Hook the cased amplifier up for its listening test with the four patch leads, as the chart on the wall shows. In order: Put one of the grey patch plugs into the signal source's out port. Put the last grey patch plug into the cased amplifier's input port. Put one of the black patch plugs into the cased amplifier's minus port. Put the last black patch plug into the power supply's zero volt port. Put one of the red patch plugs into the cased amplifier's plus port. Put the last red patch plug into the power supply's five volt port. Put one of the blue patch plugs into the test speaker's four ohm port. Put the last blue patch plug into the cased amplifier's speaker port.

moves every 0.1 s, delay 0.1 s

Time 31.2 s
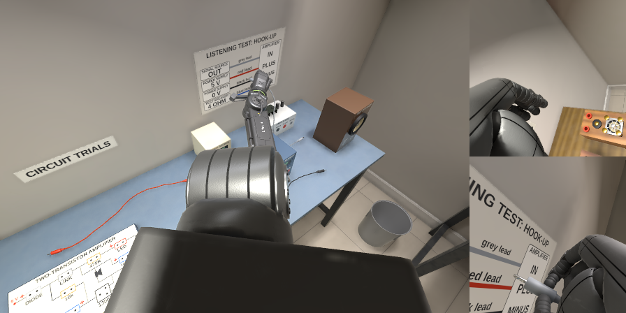C549 R517621451495558581537426555002t515528591i515547591m505538553r491536547l482535542e517612328 L399523141500600500599500487081t513510603i518411604m503410605r489410602l476412586e491502120 E417548

R471559496483493506500
R473558491482492506500
R477553483481492507500
R479548475481493507500
R482541467481496507500
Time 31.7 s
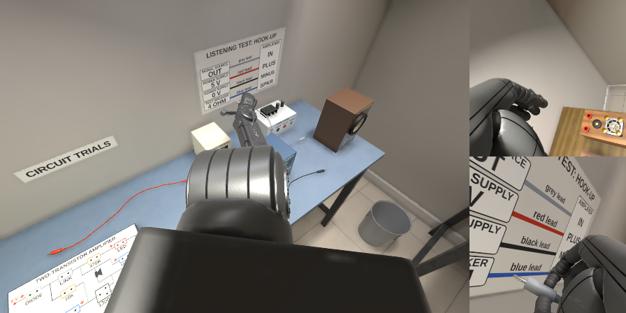C549 R505645446481575563536446576002t515528591i515547591m505538553r491536547l482535542e520611329 L399523141500600500599500487081t513510603i518411604m503410605r489410602l476412586e491502120 E417548

R484533460482499507500e529500485
R485523454483503506500e527505479
R487516450484506505500e522509474
R488513448485509505500e514512471
R491514449485511504500
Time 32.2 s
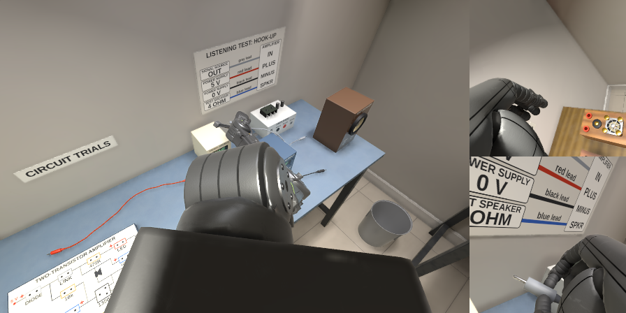C549 R499655429477586546543466584002t515528591i515547591m505538552r491536547l482535542e528612322 L399523141500600500599500487081t513510603i518411604m503410605r489410602l476412586e491502120 E417548

R494519452485514504500
R498524456484517505500
R503530461483521505500
R506535465483523504500
R508535471484523503500
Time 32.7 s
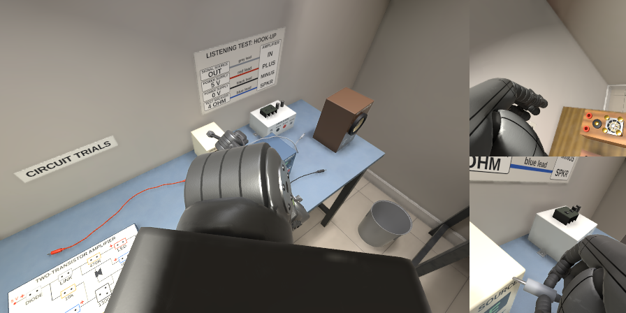C549 R498667409480593529566491575002t514528591i515547591m505538552r491536547l482535542e525620310 L399523141500600500599500487081t513510603i518411604m503410605r489410602l476412586e491502120 E417548

R507531476486520503500
R506524483489516502500t502508496i502492496e487504500
R505517488492511502500e492502501
R504510493496507501500
hold
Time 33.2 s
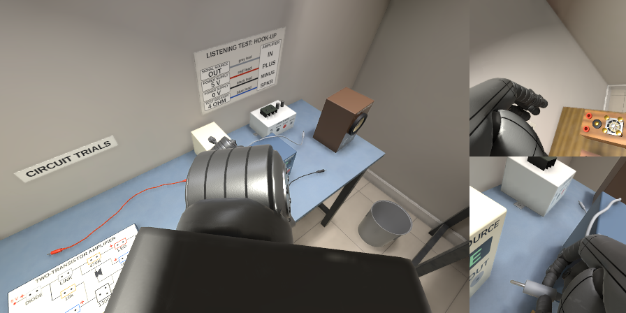C549 R501677401482596519581504559002t514528590i518547591m505538552r491536547l482535542e519622309 L399523141500600500599500487081t513510603i518411604m503410605r489410602l476412586e491502120 E417548

hold
hold
hold
R499503502502503501500t502511495i500489494
R498508504504506502500t502512494
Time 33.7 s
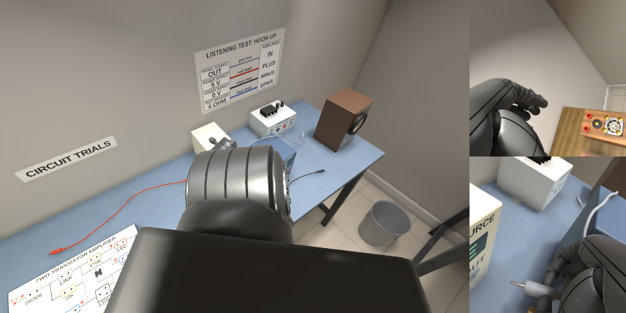C549 R501678401482596519582504557001t514528590i517547591m505538552r491536547l482535542e518622309 L399523141500600500599500487081t513510603i518411604m503410605r489410602l476412586e491502120 E417548

R497514507507510504500
R496518509510513506500i502488493
R495518508510512506500
R496516506508510505500
R498510503505506503500
